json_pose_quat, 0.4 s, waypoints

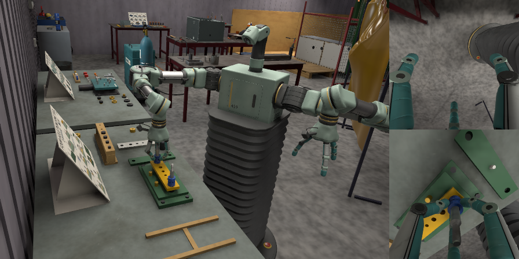R 468 -200 88, -1 -3 -100, -97 26 0, 24, tips 0 -19 146, 20 11 146, -16 8 146. L 290 403 228, 0 0 -100, 0 -100 0, 142, tips 0 82 147, 71 -41 147, -71 -41 147. Base. Camera 1349 572 753, -76 -51 -41, -58 81 7
{"right": {"position": [0.468, -0.200, 0.088], "rotation": [0.014, 0.610, -0.792, 0.011], "gripper": 0.024, "thumb": [0.000, -0.019, 0.146], "index": [0.020, 0.011, 0.146], "middle": [-0.016, 0.008, 0.146]}, "left": {"position": [0.290, 0.403, 0.228], "rotation": [0.002, 1.000, 0.001, 0.001], "gripper": 0.142, "thumb": [0.000, 0.082, 0.147], "index": [0.071, -0.041, 0.147], "middle": [-0.071, -0.041, 0.147]}, "base": [0.000, 0.000, 0.000]}

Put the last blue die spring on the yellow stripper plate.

{"right": {"position": [0.469, -0.200, 0.102], "rotation": [0.015, 0.622, -0.783, 0.011], "gripper": 0.034, "thumb": [0.000, -0.025, 0.146], "index": [0.024, 0.014, 0.146], "middle": [-0.021, 0.012, 0.146]}, "left": {"rotation": [0.001, 1.000, 0.001, 0.000]}}
